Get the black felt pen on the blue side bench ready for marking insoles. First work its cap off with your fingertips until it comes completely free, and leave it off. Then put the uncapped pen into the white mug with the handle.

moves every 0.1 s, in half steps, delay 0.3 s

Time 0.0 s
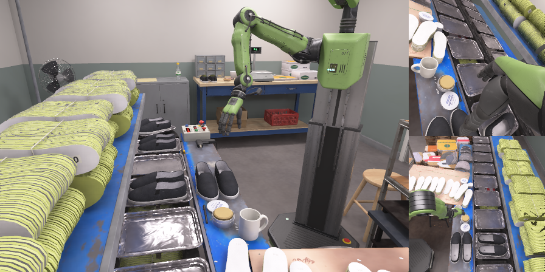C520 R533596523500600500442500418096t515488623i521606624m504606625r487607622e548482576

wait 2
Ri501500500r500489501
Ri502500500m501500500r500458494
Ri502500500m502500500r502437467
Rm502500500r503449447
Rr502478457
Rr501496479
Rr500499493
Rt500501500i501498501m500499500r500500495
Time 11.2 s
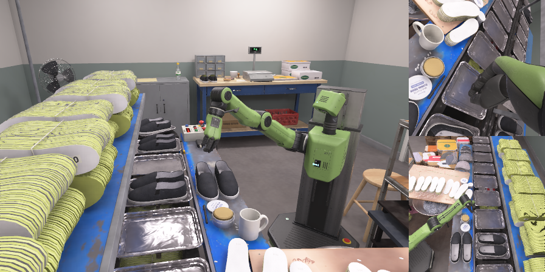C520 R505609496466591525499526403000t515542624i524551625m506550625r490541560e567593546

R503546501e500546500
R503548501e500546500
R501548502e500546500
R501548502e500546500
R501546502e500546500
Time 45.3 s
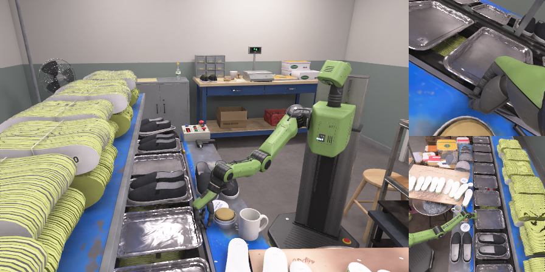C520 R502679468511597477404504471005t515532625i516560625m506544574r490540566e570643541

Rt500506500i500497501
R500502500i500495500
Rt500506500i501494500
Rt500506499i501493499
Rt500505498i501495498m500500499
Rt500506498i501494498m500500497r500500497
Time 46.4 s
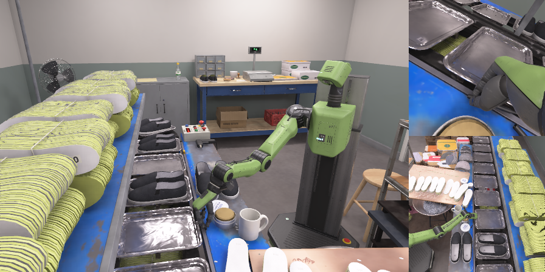C520 R502679469511597477404504471000t515538625i516556626m507544572r490540563e570643542

hold
hold
R503502491499500498500
R505502482496500498500
R508502473496500498500
R511502466496498498500
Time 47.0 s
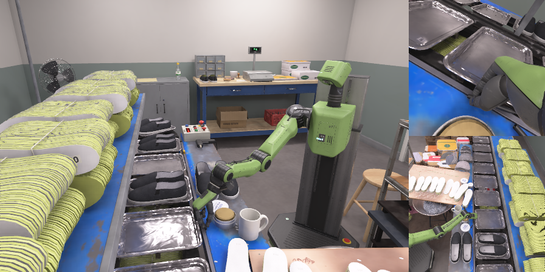C520 R502679468511597477404504471000t515538625i516556626m507544568r490541560e570643542

R516502458496494498500
R519502459498490501500
R524502460504482502500t502506498i500496498r500500499
R529502464511474505500
R534502468514468507500
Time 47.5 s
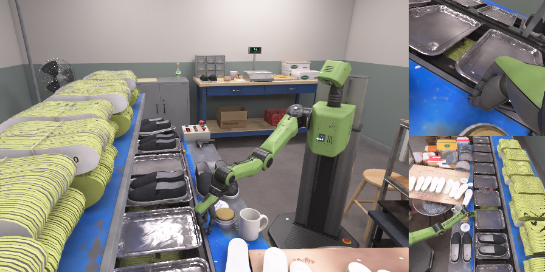C520 R505679460513596474405505468000t515538625i516555626m507544567r490541560e570638537

R537502476517464508500
R536502481515466509500
R530500487513470508500
R519502492508482504500
R508502497
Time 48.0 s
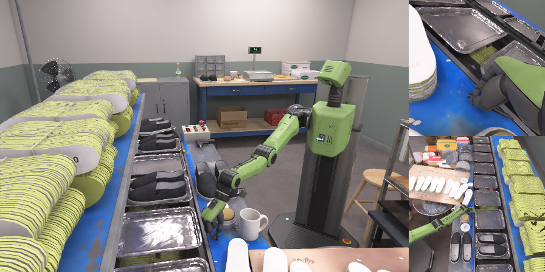C520 R513679453513599489417505445000t516539624i516556625m507544567r490541559e573631531

hold
R502502499500500500500
hold
R500502500t500503499i500496499
R498500501498502501500t500501500i500499500
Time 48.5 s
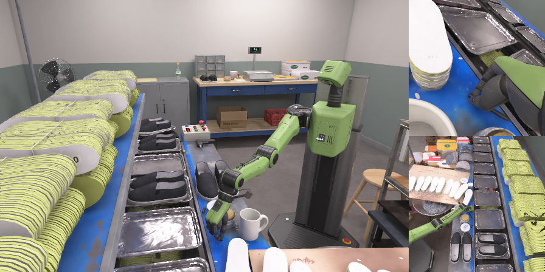C520 R516679452510599495423505436000t516539624i516556625m507544567r490541559e574631529

R499498503497502502500t500499500i500501500
Rt500498500i500502500
R500494500t500497500i500503500
R499476498500500500500t500495500i499505500
R499460498t500488500i499512500m500500502r500499503
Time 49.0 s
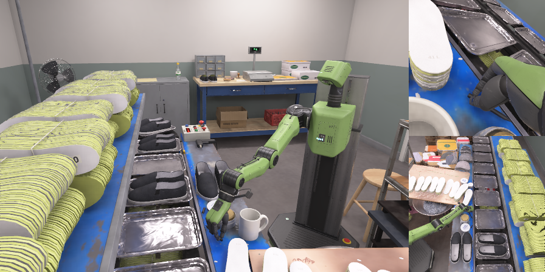C520 R517679452509599494423503436000t516538624i516557626m507544567r490541559e575633530

R500452500t499488500r500499505
R500456500m500500502r500499505
R500472500m500500502
Rm500500502r500500502
Rm500500502
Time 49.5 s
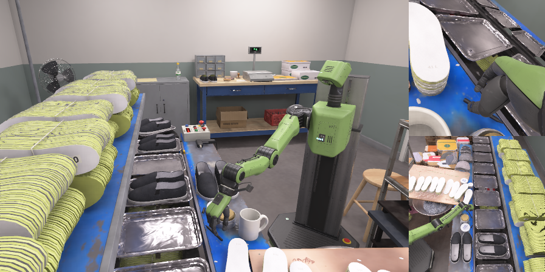C520 R517671452509599494423503436015t515526624i515569626m507544569r490540563e574632530

Rm500500502
hold
R500500500t500496501i499505501
Rt500486502i499517502m500500501
Rt500474501i500527500m500500502
Rt501470498i501528497
Rt500478496i501519496
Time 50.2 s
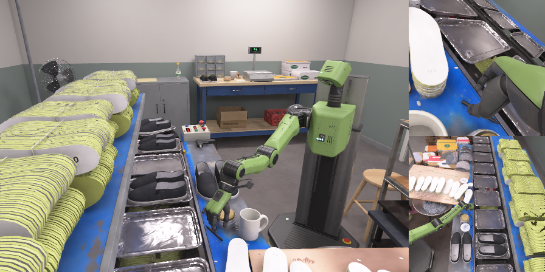C520 R517669452509599494423503436020t515523625i515571626m507544572r490540566e574631529

Rt500489497
hold
hold
hold
hold
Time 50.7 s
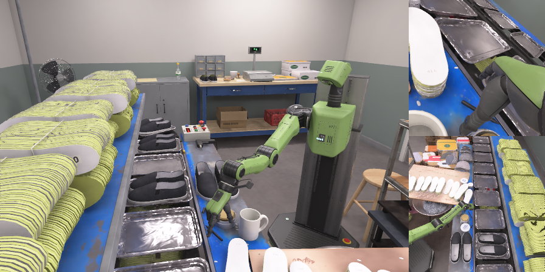C520 R516669452509599494423503436070t515489623i515605624m507544574r490540566e574631529

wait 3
R503506501496502501500t500504501i500495501
R504510499491506501500t500515502i500484502
R504514499t500516499i500483497
R502512499t500513496i500486493
R502512499t500510490i501487483
R502510499t501511484i501489486
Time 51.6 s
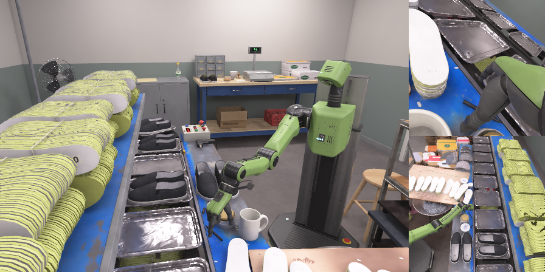C520 R517670452508599490421500438057t515497625i515595625m507544574r490540566e575634530

R500512500t501511487i501490491
R500512500t501512492i501491498
R500512500t501510497i501489500
R500510500t501511499i500495500
R501512502t501506500i500498500
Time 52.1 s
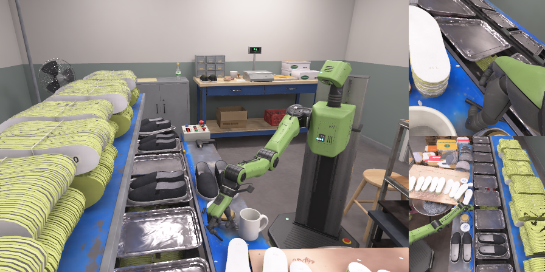C520 R517673452509599490421500438027t516517608i516574608m507544574r490540566e575636531

R500512500t500501498i501495497m500500499r500500499
R500512500t500497500i500498500m499500500r500500501
R500510500t500501500
R500512500i500501501r500500501
R500510500t500506498i501494498m500500499r500500499
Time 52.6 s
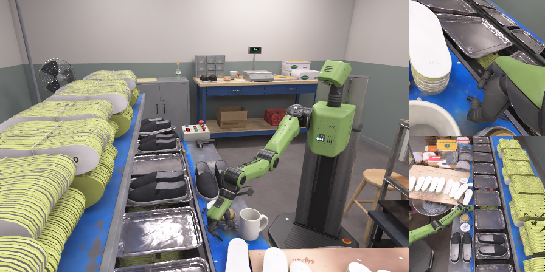C520 R517677452508599490421500438012t517527606i518564607m507544574r490540565e576637531

R500506500t501513494i502486493m500500497r500500497
Rt500500501i499501500m500500501r500500499
Rt500497502i499506502m500500502r500500501
hold
R500502500t500497501
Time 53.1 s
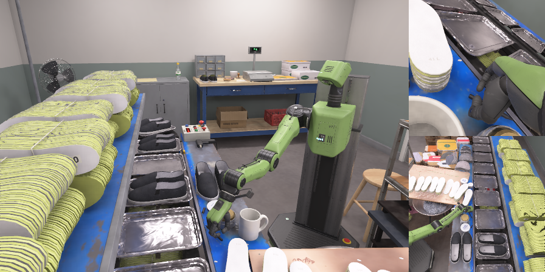C520 R517679452508599490421500438000t518535603i519556604m506543572r490540565e576637531

R500508500
R500516500
R500520500
R500518500
R500514500
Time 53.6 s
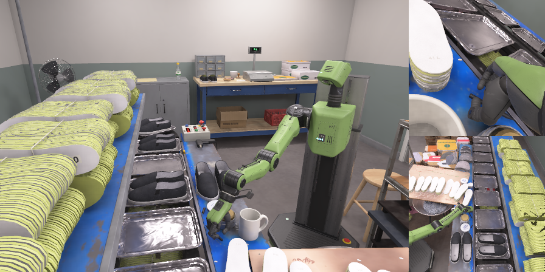C520 R517680452508599490421500438010t517530606i518565607m506543574r490540566e576637531

R502510499
R502506499
hold
hold
hold
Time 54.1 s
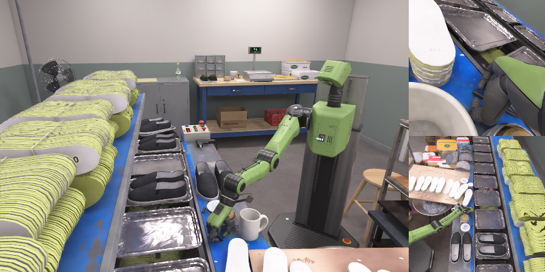C520 R517684452509599490421500438010t517529607i518565607m506543574r490540566e576637531

Rt500505500i500496501
hold
Ri500495500
Rt500502500i501494500
Ri501494500
Rt500501500i501495500
Rt500502500i500494500
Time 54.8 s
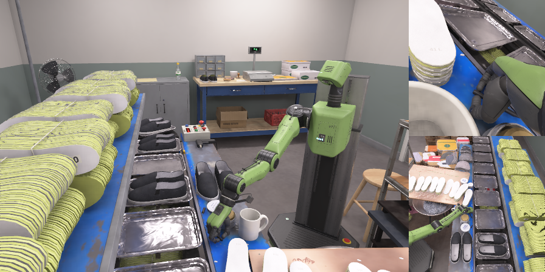C520 R517684452509599490421500438004t517533607i518562608m506543574r490540566e576637531

Rt500500499i500498499m500500499
Rt501502497i501497497m500500497r500500497
Rt501503497i501497496m500500497
R500502500t501506498i501495498m500500497r500500497
Rt500505499m500500497r500500497
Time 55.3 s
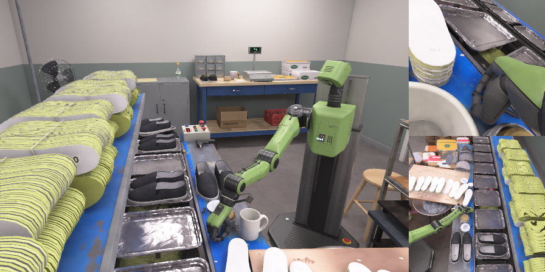C520 R517684452509599490421500438000t517535607i518555609m506543574r490540566e576637531

Rm500500497
Rm500500497r500500497
Rm500500497r500501497
R500502500
Rm500500497r500501497
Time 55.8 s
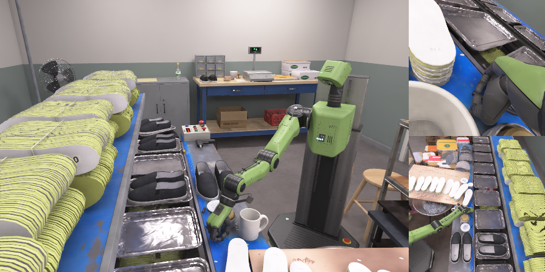C520 R517684452508599490421500438000t518535606i519554608m506543569r490540561e576637531

hold
R500504500
Rm500501498r500501499
hold
hold
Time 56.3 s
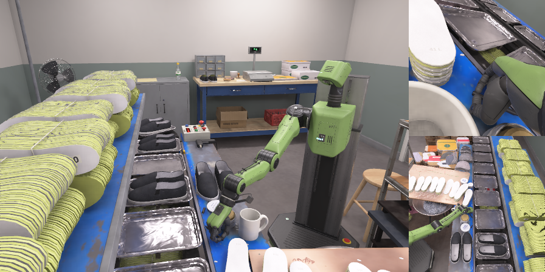C520 R517684452508599490421500438000t518535606i519554608m506543564r490542557e576637531

R501496502
R501488502
R500480500
R499474498
R499466498
R500462500
R501474502
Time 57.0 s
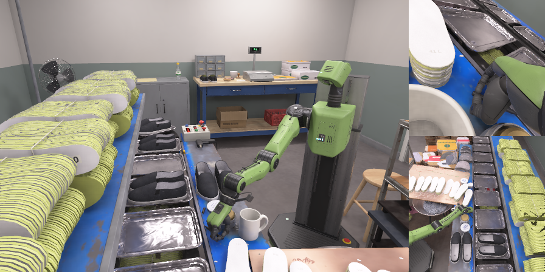C520 R517682452509599490421500438000t517535606i519554608m506544563r490543556e576638532

hold
hold
hold
R501480497488508500500
R501460497475518502500
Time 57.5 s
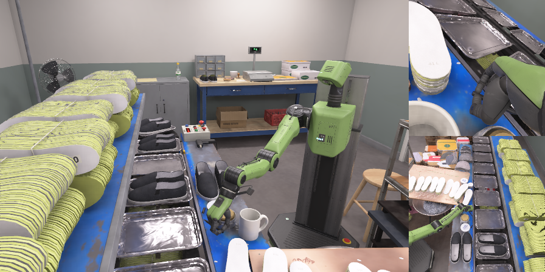C520 R517676452508599490421500438000t517535606i519554608m506544563r490543556e576637531

R506442498460526500500
R514430500448530498500
R526428502440530496500
R530432506436528494500
R535438510436524490500
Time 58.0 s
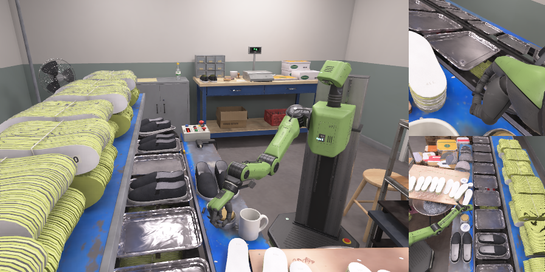C520 R518666451505594468413488452000t517535606i519554608m506544563r490543556e578644535

R539440515435518488500
R541440519434514486500
R540438521434512484500
R540438524433508482500
R543442525433502482500
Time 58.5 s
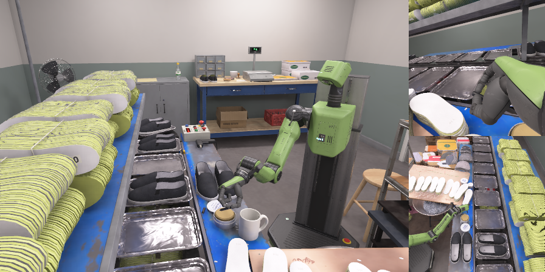C520 R526647452498561421404476484000t517535606i519554608m506544563r490543556e586661546

R544456524435498478500
R546472522439496473500
R541494519449494474500
R532508512462494479500
R518510505481496489500
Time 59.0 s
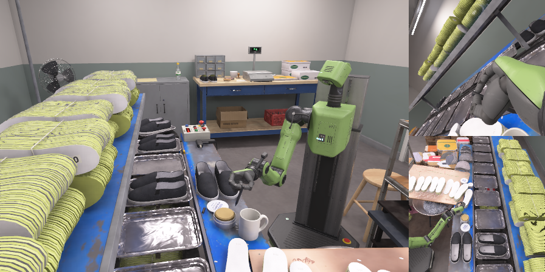C520 R537631458501505400401490499000t517535606i519554608m506544563r490543556e596672556

R507504500493498497500
hold
hold
R505520504501500497500
R508540509503500493500
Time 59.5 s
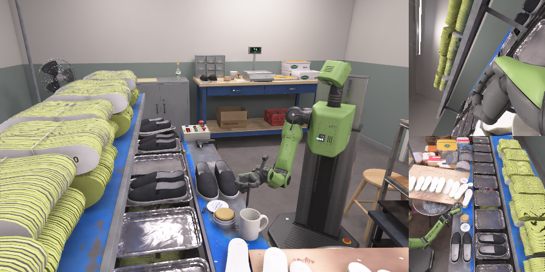C520 R543630461503482402400502496000t517535606i519554608m506544563r490543556e603677560

R500556512504500492500
R492562510503500493500
R490560507503500493500t502504498i501496497m500501500r500501500
R492554505
R497546502502500496500
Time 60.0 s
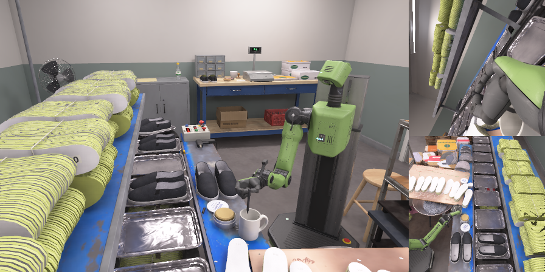C520 R543639462503484401400506496000t517535606i519554608m506544563r490543556e606678563

R499538498
R501526497
R500520500
hold
R500504500
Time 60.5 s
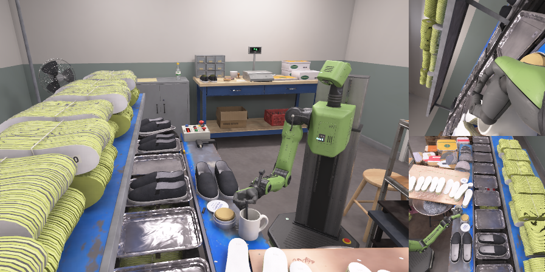C520 R542652463502485401401510496000t518535606i520554608m506545563r490543556e607680567

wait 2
Rt500503498i500497498
Rt500501500i500499500
Rt500499500i500501500
Rt500498500i500502500
Rt500497500i500503499
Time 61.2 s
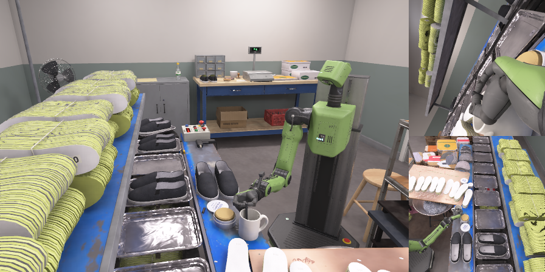C520 R542654463502485401401510496000t518535606i520554608m506545563r490543556e607680568

Rt500496500i500504499
Rt499489501i498513500m500499505r500498504
Rt499489499i498516500m500498507r500497506
Rt499491500i498513500m500498507r500497507
Rm500500506r500499505
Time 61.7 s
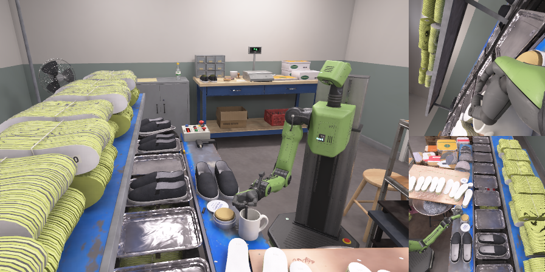C520 R542654463502485401401510496005t518532606i519558607m506545563r490543556e607680568

Ri499502500m500500504r500500504
Rm500500503
hold
hold
R500498500
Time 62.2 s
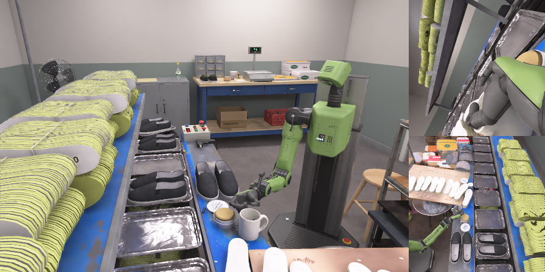C520 R542654463502485401401510496024t517520606i517574608m506544573r490540564e607680568

R500488500
R499474503
R494448509
R489426517500502500500
R485414524
R481418529500504500500
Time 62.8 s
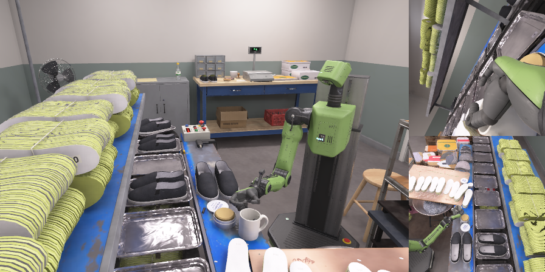C520 R542650463502485401401510496024t517520607i517574608m506543574r490540566e607680567

R485430522
R493448512500502500500
R498470504
hold
hold
